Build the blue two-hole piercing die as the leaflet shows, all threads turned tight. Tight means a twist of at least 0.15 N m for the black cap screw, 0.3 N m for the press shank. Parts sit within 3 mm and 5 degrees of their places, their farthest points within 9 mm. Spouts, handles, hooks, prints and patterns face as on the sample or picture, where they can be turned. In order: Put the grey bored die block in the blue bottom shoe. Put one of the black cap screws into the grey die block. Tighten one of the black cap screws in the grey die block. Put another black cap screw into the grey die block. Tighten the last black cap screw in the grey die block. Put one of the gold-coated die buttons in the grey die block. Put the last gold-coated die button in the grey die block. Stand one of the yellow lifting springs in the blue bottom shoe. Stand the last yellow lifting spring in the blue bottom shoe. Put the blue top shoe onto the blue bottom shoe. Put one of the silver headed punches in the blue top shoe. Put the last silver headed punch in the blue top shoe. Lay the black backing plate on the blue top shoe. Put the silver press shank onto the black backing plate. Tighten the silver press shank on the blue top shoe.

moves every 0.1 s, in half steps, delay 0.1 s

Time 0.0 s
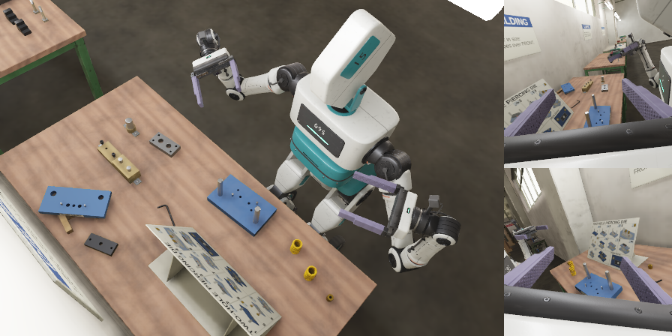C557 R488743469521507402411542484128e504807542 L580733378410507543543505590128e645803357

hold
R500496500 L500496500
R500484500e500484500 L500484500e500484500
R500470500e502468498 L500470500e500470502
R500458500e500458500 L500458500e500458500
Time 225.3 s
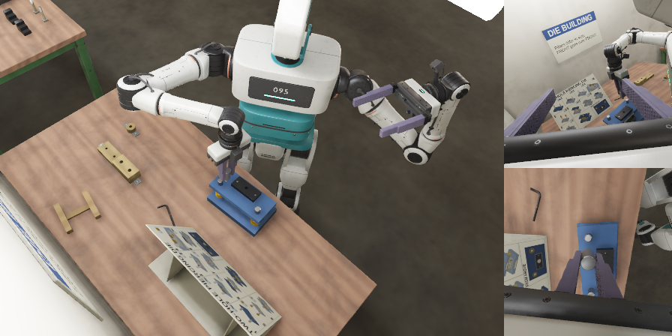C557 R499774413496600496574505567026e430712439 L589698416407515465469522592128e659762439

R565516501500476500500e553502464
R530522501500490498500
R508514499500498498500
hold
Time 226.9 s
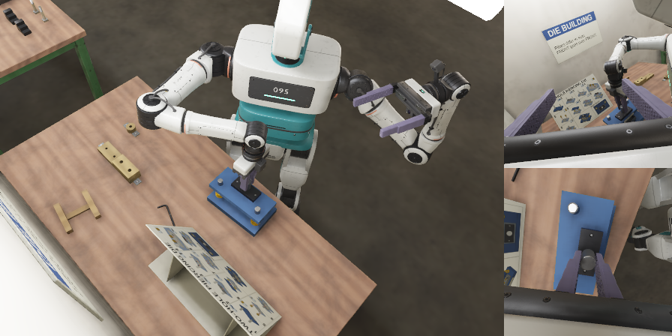C557 R514787412497600496561505579026e442717430 L589698416407515465469522592128e659762439

hold
R500500500500528498500
R500500500499560496500
R500500500499582496500
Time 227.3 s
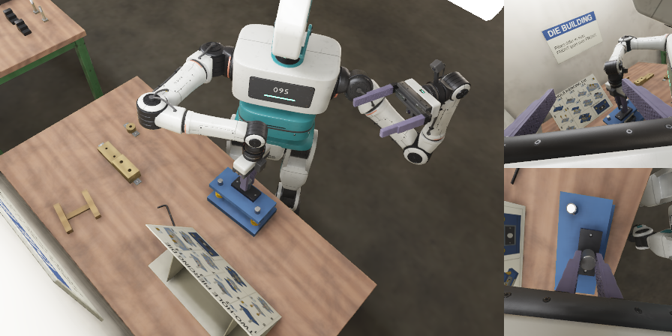C557 R514787412496600495567506574026e443717430 L589698416407515465469522592128e659762439

R500500500499598496500e498492502
R500500500497606493500
R500500502497606493500
R500500502497606493500
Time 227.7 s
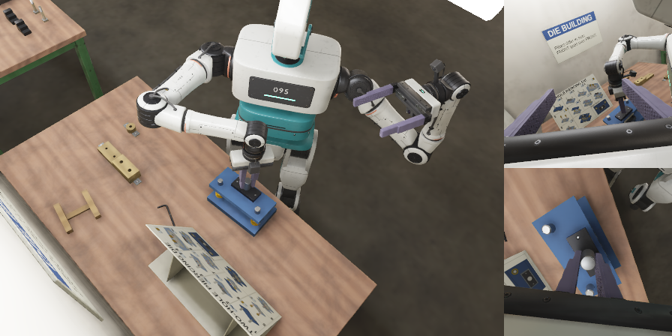C557 R514787412497600495599504512026e442716430 L589698416407515465469522592128e659762439

R502500502497606493500e500492502
R502500502499606494500
R502500502499608494500
R502500500497608493500
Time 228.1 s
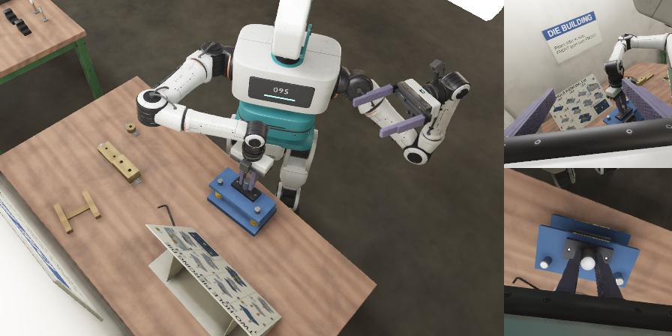C557 R514787412497600495578500437026e443714430 L589698416407515465469522592128e659762439

R502500500499606494500
R504500501499606494500e504488501
R504500501497606493500
R504500501499606494500
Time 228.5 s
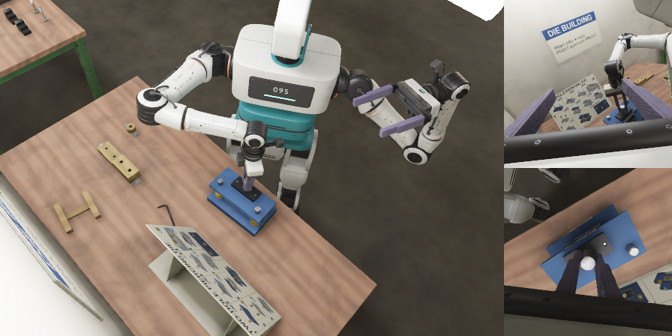C557 R514787412497600495518496402026e443713430 L589698416407515465469522592128e659762439

R504500501499608494500
R504500499499608494500
R504500499499606494500
R504500499497606493500e502490502
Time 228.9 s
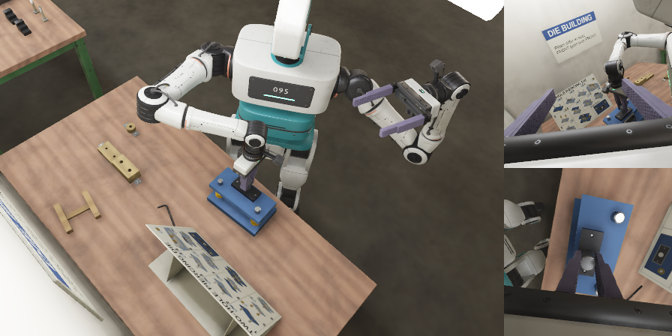C557 R514787412496600495433494426026e443711430 L589698416407515465469522592128e659762439

R502500498497608493500
R503500496499608494500
R503500496499606494500
R503500496497606493500e502488502
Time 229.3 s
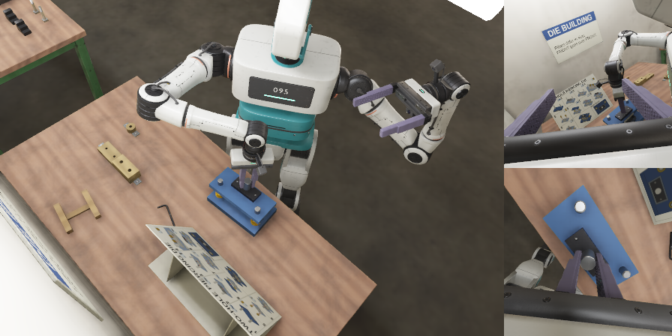C557 R514787412496600495401496488026e444709431 L589698416407515465469522592128e659762439

R503500496497608493500
R501500496497608493500
R501500496497604493500
R501500496497590495500
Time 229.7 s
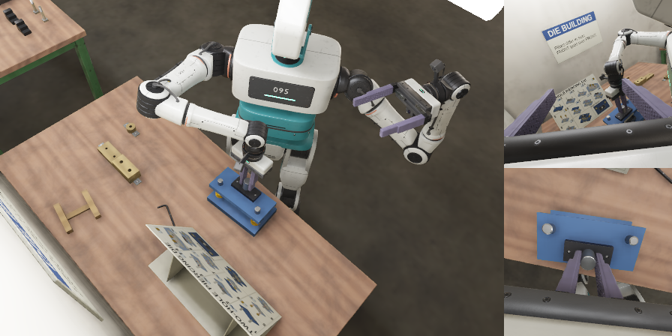C557 R514787412497600496429501571026e444706431 L589697416407515465469522592128e659762439

R501502496499570496510
R501502496501540496507e502492502
R501502496500514498500
hold
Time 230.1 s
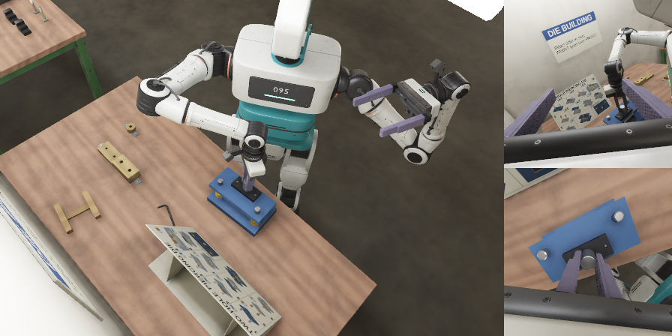C557 R514787412497600496474503597026e444705432 L589697416407515465469522592128e659762439

hold
hold
R500500502500494500500
R500500502502470500500
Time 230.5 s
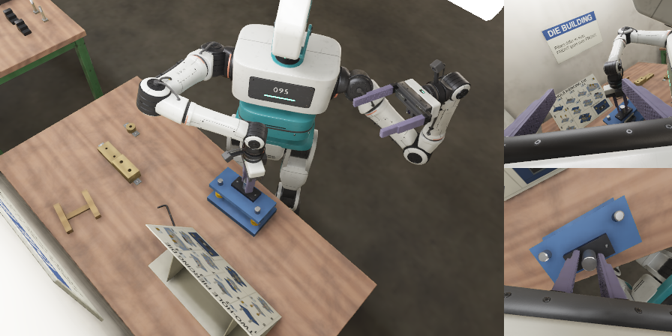C557 R514788412497600496475503597033e445704432 L589698416407515465469522592128e659762439

R500500500502442502500
R500500500501418504500
R500500500503400505500
R500500500503392505500
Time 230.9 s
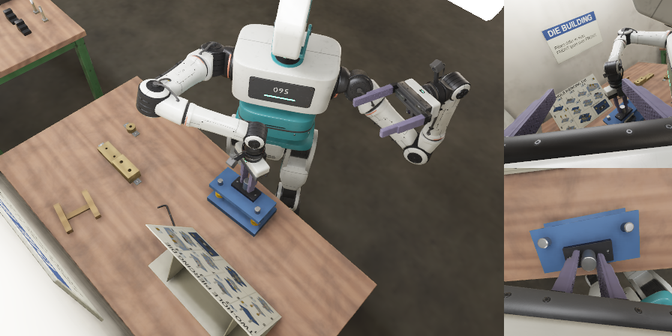C557 R514788412497600496439501579033e444706431 L589698416407515465469522592128e659762439

R500500500503390505500
R500500502504390503500
R500500500504392503500e498506500
R500500500503390505500
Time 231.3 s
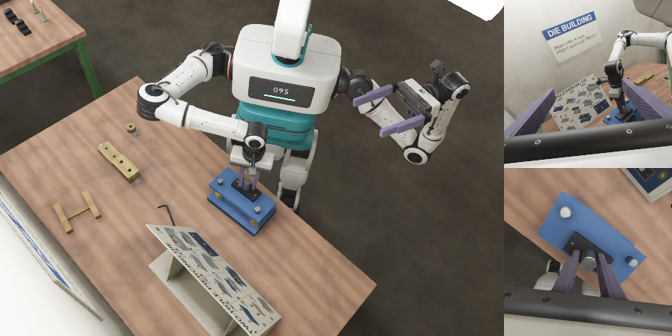C557 R514787412497600496402498519033e443709431 L589698416407515465469522592128e659762439

R500500500503390505500
R500500500503390505500
R500500500503390505500
R500500500503392505500
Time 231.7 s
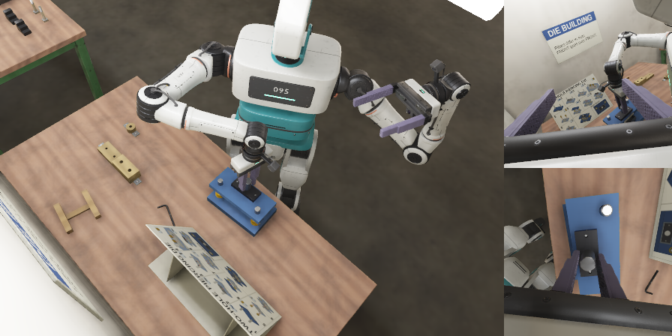C557 R514787412497600496426495432033e443711430 L589698416407515465469522592128e659762439

R500500500503392505500e498506500
R500500500504390503500
R500500500503390505500
R500500500503390505500
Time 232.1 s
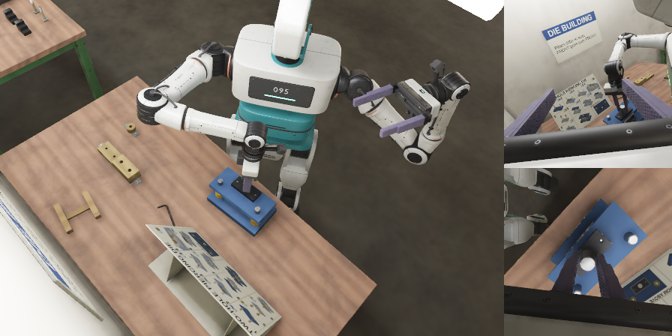C557 R514787412497600496500496400033e443713430 L589698416407515465469522592128e659762439

R500500500505390505500e502502498
R500500500503390505500
R502500500503390505500
R500500500503392505500
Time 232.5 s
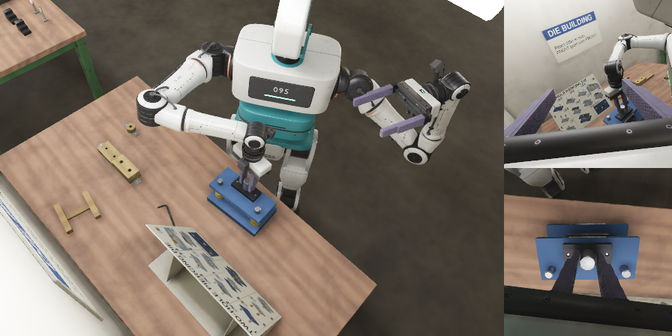C557 R514787412497600496574499433033e443714430 L589697416407515465469522592128e659762439

R500500500503392505500
R500500500503390505500e500502500
R500500500503390505500
R500500500503390505500
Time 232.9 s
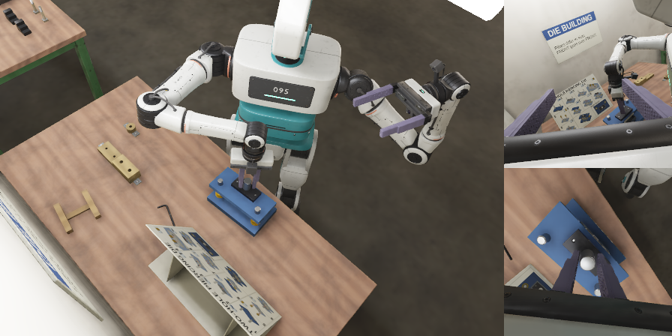C557 R514787412497600496599503510033e442716430 L589698416407515465469522592128e659762439

R500500500503394505500
R500500500503408505500
R500500500504428503500
R500500500502460502500
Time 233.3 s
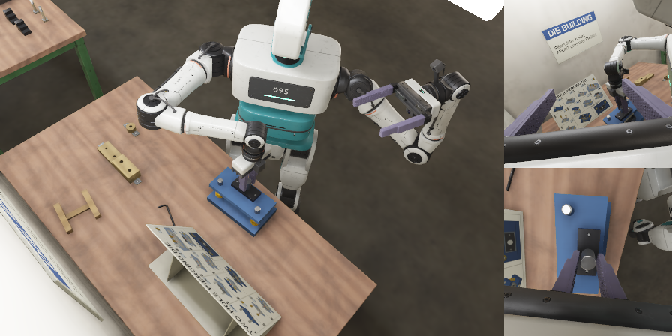C557 R514787412497600496564505577033e442718430 L589698416407515465469522592128e659762439

hold
R500500500500498500500
R500500500500500500467
hold
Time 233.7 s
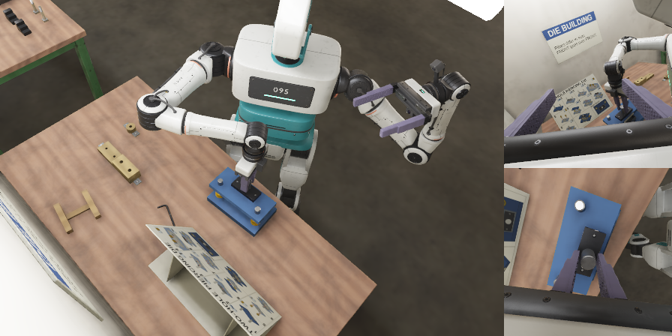C557 R514787412497600496549505587033e443718430 L589698416407515465469522592128e659762439

hold
hold
hold
hold
hold
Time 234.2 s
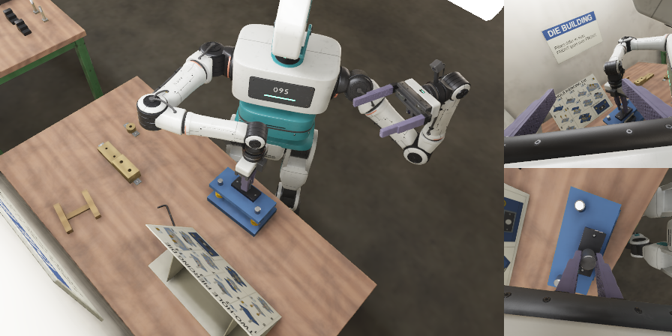C557 R514787412497600496549505587026e443718430 L589698416407515465469522592128e659762439

hold
R500500500498528498500e500492502
R500500500498560498500
R500500500497584495500
R500500500497600495500
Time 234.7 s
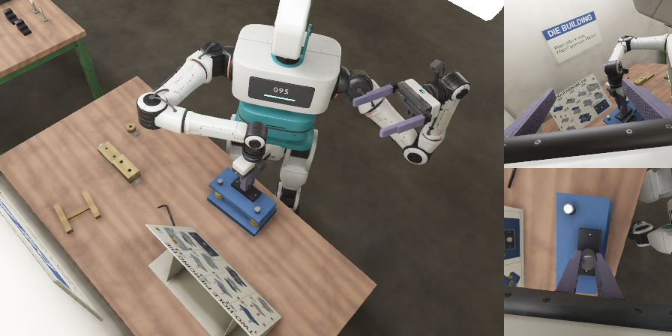C557 R514787412497600496573505568026e443717430 L589698416407515465469522592128e659762439

R500500500497608495500
R500500500497610495500
R500500500499610496500e504486501
R502502502499610496500
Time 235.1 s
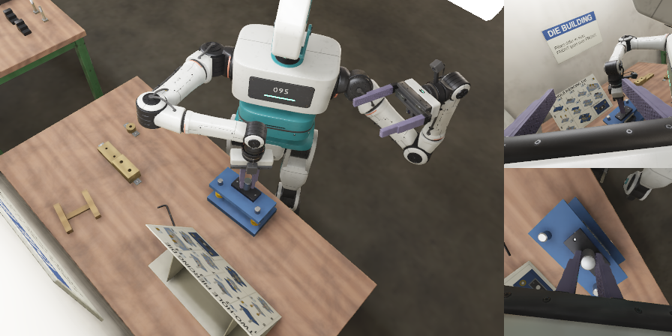C557 R514787412497600495600502494026e442717430 L589698416407515465469522592128e659762439

R502502502499610496500
R502500500499610496500
R502500500499610496500
R502502500499610496500
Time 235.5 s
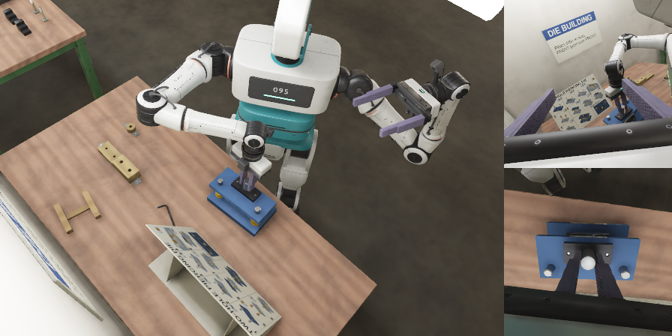C557 R513788412497600495562498422026e442714430 L589698416407515465469522592128e659762439

R504500501499610494500
R504500501499610494500e504488501
R504500501499610494500
R504502499499610494500
